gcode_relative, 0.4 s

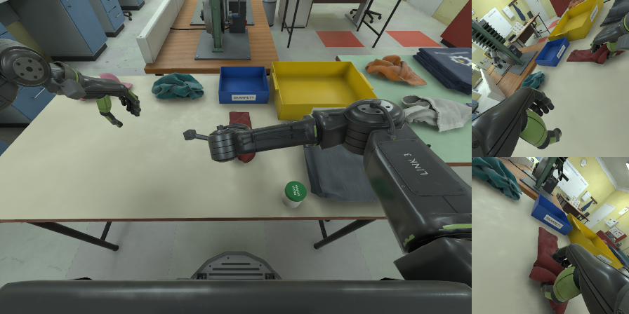R 501 2 19, 19 -6 -98, 94 -29 20, 40, tips 16 26 123, 21 79 126, 4 82 125, -13 81 122, -27 82 109. L 497 314 152, 0 1 -100, -85 53 1, 40, tips 15 -20 124, 21 -74 125, 4 -74 125, -13 -75 122, -27 -77 109. Base. Head 0 54. Camera 96 2 514, 59 0 -81, 0 -100 0

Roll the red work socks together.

T1 G91 G1 X-3.5 Y1.6 Z-0.4 A-0.6 B-1.9 C0.0 S20.7
T1 M100 (thumb) 0.0 5.4 -1.9
T1 M100 (index) 0.0 -5.7 -1.0
T1 M100 (middle) 0.0 -6.1 -1.0
T1 M100 (ring) 0.0 -5.9 0.0
T1 M100 (little) 0.0 -6.9 0.0
T2 G91 G1 X0.0 Y0.0 Z0.0 A0.0 B0.0 C0.0 S39.9
